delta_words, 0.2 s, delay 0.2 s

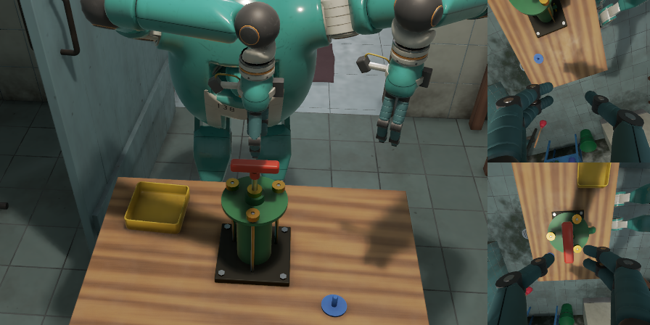R 19 713 846, 0 100 0, 7 0 100, 43, tips 0 -30 145, 12 30 146, -12 30 146. L 269 688 851, 1 100 0, 44 -1 90, 48, tips 0 34 146, 12 -32 147, -12 -32 147. Base. Camera 1049, 0 67 74, 100 1 0

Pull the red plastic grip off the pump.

R left 4 down 51 near 4 tipaway 0 close 23t500512497i500492499m500492499 L right 0 open 1t500500500i500500500m500500500 B500500500
